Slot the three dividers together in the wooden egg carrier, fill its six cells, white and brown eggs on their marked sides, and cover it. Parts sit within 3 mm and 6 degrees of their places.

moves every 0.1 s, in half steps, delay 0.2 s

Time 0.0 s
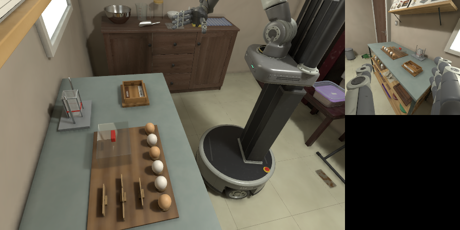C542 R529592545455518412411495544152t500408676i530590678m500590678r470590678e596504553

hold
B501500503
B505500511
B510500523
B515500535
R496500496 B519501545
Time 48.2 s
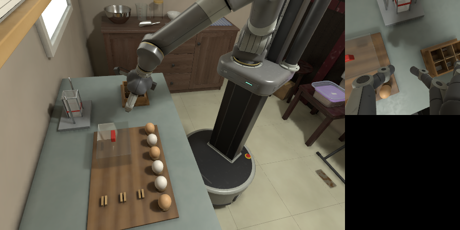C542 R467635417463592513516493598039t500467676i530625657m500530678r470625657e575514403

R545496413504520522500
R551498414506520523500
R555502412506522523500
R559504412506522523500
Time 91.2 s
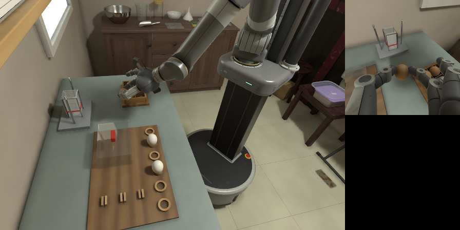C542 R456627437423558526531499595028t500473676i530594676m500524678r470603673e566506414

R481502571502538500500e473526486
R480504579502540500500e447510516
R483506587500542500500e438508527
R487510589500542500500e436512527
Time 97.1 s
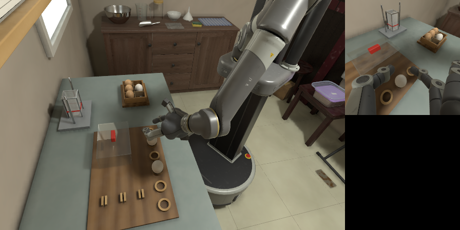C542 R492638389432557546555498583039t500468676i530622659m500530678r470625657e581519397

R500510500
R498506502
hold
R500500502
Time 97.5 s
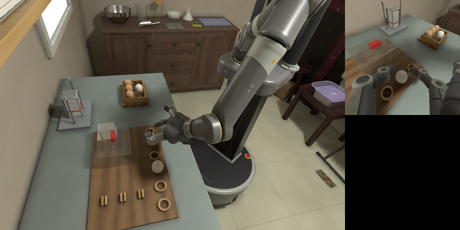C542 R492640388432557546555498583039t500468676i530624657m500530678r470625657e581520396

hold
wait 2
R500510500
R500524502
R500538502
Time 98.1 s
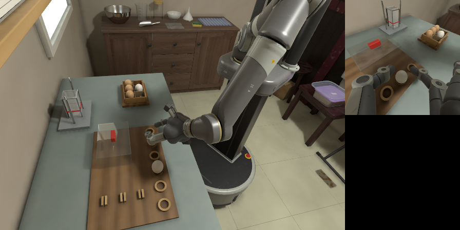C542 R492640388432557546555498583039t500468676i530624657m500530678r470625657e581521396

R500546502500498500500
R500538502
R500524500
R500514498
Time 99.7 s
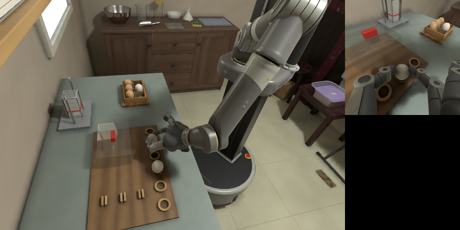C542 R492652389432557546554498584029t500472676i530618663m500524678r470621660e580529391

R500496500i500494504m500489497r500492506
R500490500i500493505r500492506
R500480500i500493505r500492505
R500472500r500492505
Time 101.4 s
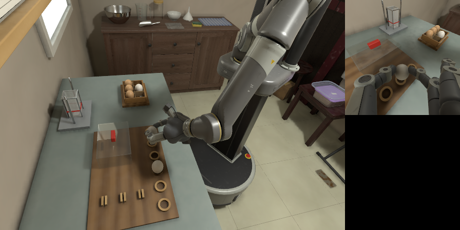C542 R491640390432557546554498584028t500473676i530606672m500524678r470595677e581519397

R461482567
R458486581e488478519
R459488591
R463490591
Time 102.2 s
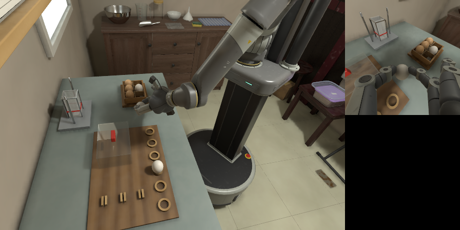C542 R475634424432557546554498584028t500473676i530606672m500524678r470595677e574511405

R480498599
R482500599
R489504595
R493510588e463504511
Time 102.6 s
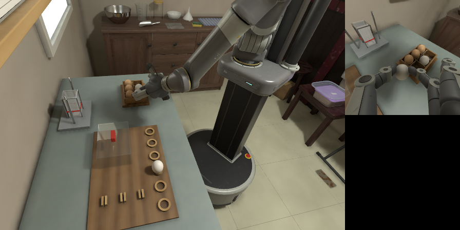C542 R471634446432558545554498584028t500473676i530606672m500524678r470595677e571511406

R497516568
R498522546
R502522524
R501520508
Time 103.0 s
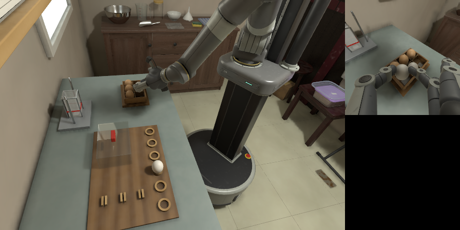C542 R470638462432557545554498584028t500473676i530606672m500524678r470595677e562513409

R500514500
R498508500
R500506500
hold
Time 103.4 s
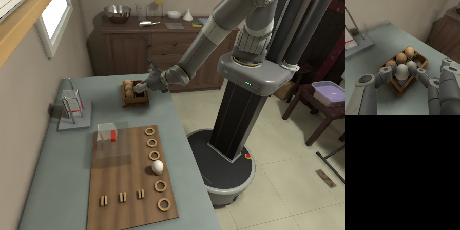C542 R470641463431557545554498584028t500473676i530606672m500524678r470595677e560515407

hold
hold
R500500500
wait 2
R500510498
R500520496
R500528496
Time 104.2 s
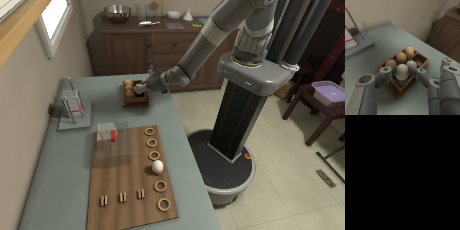C542 R470642463431557545554498584028t500473676i530606672m500524678r470595677e559516407

R500530500
R500524500
R500516500t500508498m500488497
R500510500t500503499i500501500m500496499
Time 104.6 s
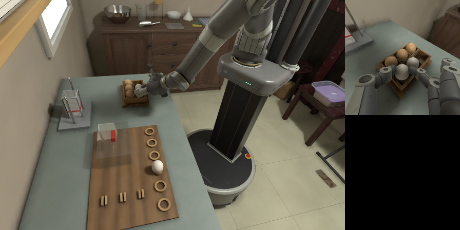C542 R470648462432557545554498584028t500473676i530606672m500524678r470595677e556522404

Rt500499500m500501500
Rt500498500m500502500
Rt500496500i500501500m500503500
Ri500498502
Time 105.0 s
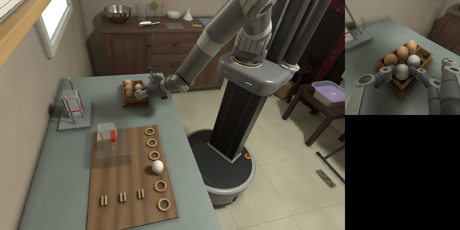C542 R470650462431557545554498584030t500472676i530606672m500526678r470595677e555523404

Ri500499501
Ri500506496m500502500r500511494
R500490500i500513490r500517491
R500478498i500511492r500517490
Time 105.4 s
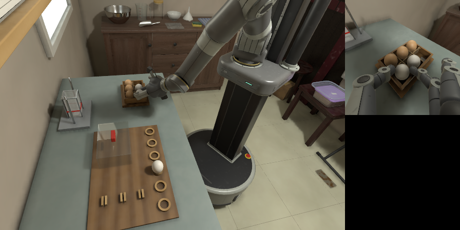C542 R470650462431557545554498584036t500469676i530606672m500528678r470595677e555523404

R499464490500498500500i500506495r500516489
R496454474500496500500t500499500i500512490m500501500r500514490
R496456448500490500500i500510492r500512491
R498464422500486500500i500510491
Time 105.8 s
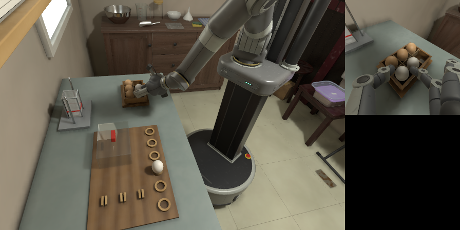C542 R470644461431557544553498585038t500468676i530614666m500529678r470614665e560517406

R501472404500484500500i500505496r500503497
R504480396500480502500i500503497
R508486394500478502500r500501499
R512490395500478500500
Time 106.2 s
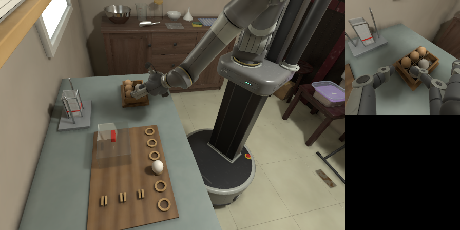C542 R469636442427558536543498590039t500468676i530624658m500530678r470623658e572512405

R518492395500480500500r500503497
R522492395500480500500r500503497
R524494396500478500500r500503497
R528496396498476500500r500505496
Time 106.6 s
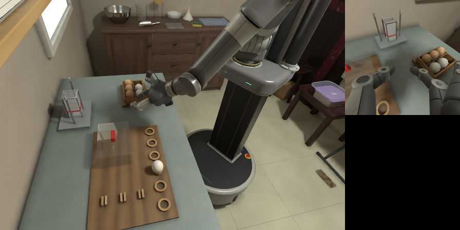C542 R472634419422557524528498596039t500468676i530625657m500530678r470622659e580511404

R532498398498476500500
R536498400500478500500r500503497
R540500401500478500500
R544502403500476500500
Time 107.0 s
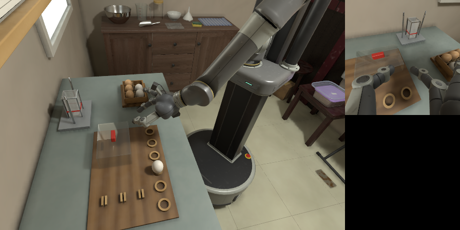C542 R479633396419558510511498599039t500468676i530625657m500530678r470625657e587510403

R548502403500476500500
R551504408498478500500
R553508416498478500500
R552512428500480500500
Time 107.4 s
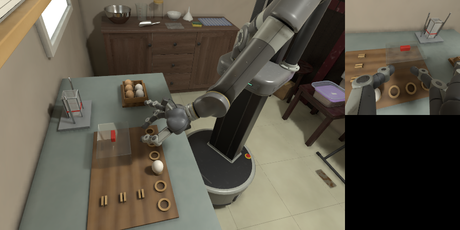C542 R489634374418558496494498600039t500468676i530625657m500530678r470625656e593511402

R542518447498484500500
R529520466498490500500
R513518485
R504514494500498500500
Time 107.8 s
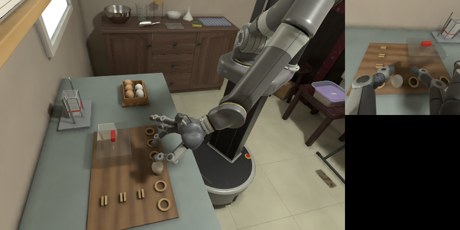C542 R499637359420558485481498598039t500468676i530625657m500530678r470625656e597514400

R502510500
R500508502
hold
R500500500
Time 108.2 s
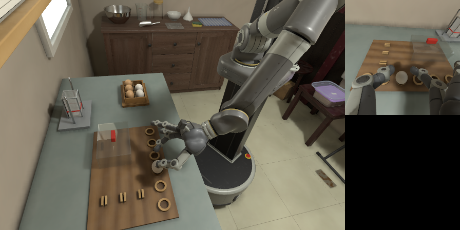C542 R500640358420557484480498598039t500468676i530625657m500530678r470625656e598516398

hold
hold
hold
R500510500
R500524500
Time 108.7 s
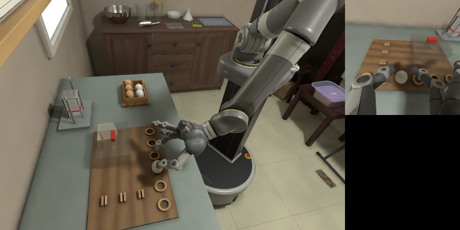C542 R500640358420557484480498598039t500468676i530625657m500530678r470625656e598516398

R500538500
R500546502
R500538502
R500524500
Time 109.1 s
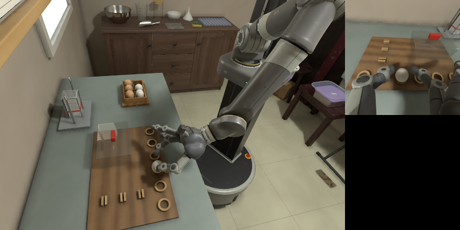C542 R500648358420557484480498598039t500468676i530625657m500530678r470625656e597522394

R500512500
R500506500
hold
hold
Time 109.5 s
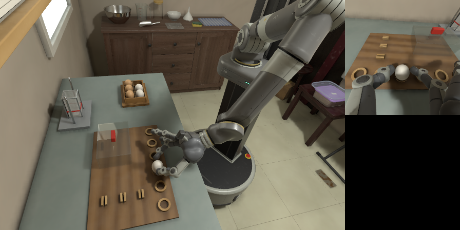C542 R500651358420557484480498598039t500468676i530625657m500530678r470625656e597525392

Rt500504500m500495500
Rt500512500m500488500
Rt500503500i500498501m500495499r500498502
Rt500502500i500500501m500497500r500500501
Rt500501499i500499501m500495498r500499501
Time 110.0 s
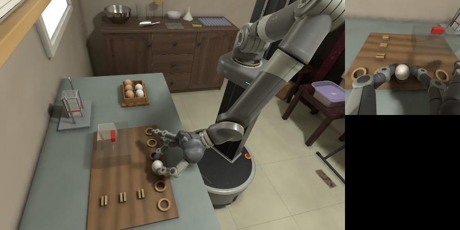C542 R500651358420557484480498598030t500472676i530625657m500525679r470625656e597525392

Rt500505498i500497503m500490497r500496503
Rt500508497i500493506m500487495r500492507
Ri500492506m500488496r500491507
Rt500508498i500492506m500488496r500493505
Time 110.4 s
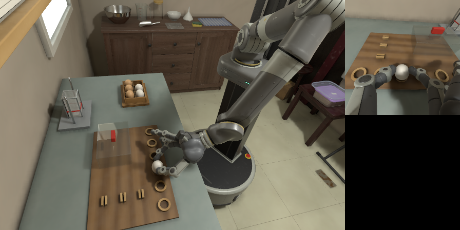C542 R500651358420557484480498598029t500472676i530622659m500524678r470620661e597525392

R500496500i500492506r500494505
R500492500i500492505r500492505
R500480502i500492505r500492505
R500470500i500492505r500493504
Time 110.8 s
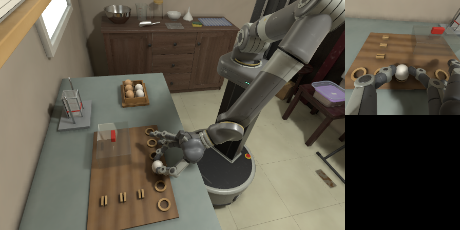C542 R500651358420557484480498598028t500473676i530613666m500524678r470611668e597524392

R500466500i500492505r500494503
R500466502i500492505r500495503
R500474502i500491504r500495503
R498482500i500493503r500495502
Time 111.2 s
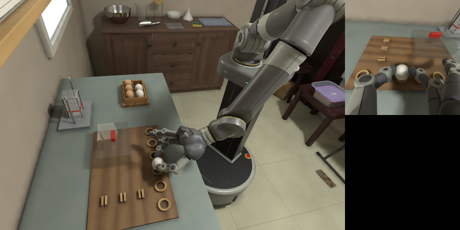C542 R500645358420558484480499598028t500473676i530603672m500524678r470602673e597519396

R498490500i500495502r500498501
R500494500
Rr500497501
Rr500498501
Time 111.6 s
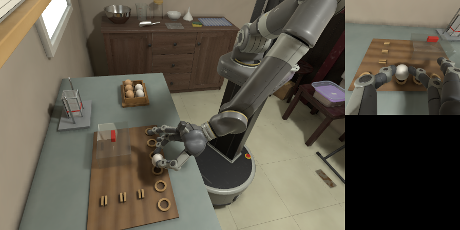C542 R500641358420558484480498598028t500473676i530596676m500524678r470598675e598517398

hold
Rr500498500
R498498500t500509497m500486496r500499500
R494492504500498500500t500510497m500485495r500499500
R487488511t500511497m500484495
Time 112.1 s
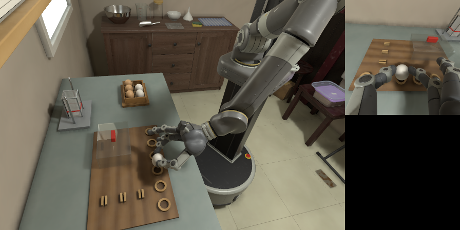C542 R500641358420557484480498598028t500473676i530595676m500524678r470595676e598516398

R470484528500494500500
R454484545500490500500
R443484564500488500500
R440484576500484500500
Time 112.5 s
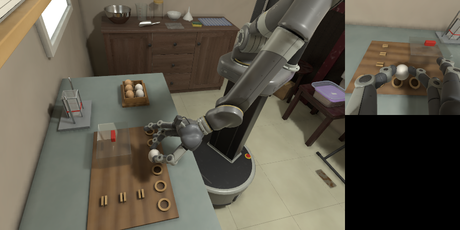C542 R494638363420557481475498597027t500473676i530595676m500524678r470595676e592512401

R439486584500482500500
R441486590500482498500
R445486594500482498500
R451488595498482500500
